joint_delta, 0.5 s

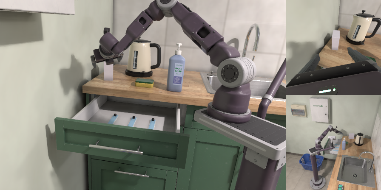R joints -5 52 35 101 -115 69 -60, 712 117 286, 80 -38 -47, -30 -92 23, 110. Camera -225 589 486, 76 -57 -33, -58 -81 6

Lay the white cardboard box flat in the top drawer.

R509648442285379488620500
